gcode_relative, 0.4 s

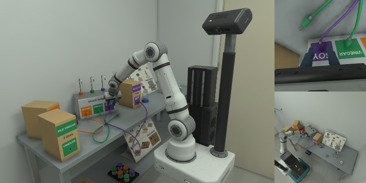R 54 -578 902, -17 -50 -85, 95 -32 0, 34. Base. Camera 823 435 1370, -69 -67 -29, -69 73 -4

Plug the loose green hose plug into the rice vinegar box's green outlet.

G91 G1 X1.5 Y25.0 Z-4.7 A1.6 B-1.3 C-12.6 S31.7
